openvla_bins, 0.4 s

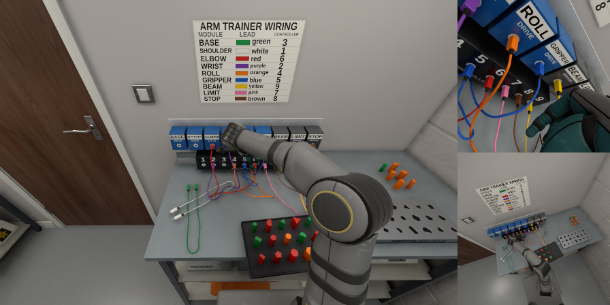R 102 50 680, 22 83 52, 53 -55 65, 13, tips 12 21 105, 13 57 106, 5 37 62. Base. Camera 666, 0 -77 -63

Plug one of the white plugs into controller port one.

128 128 128 128 128 128 43 128 128 128 128 128 128 128 128 128 122 224 128
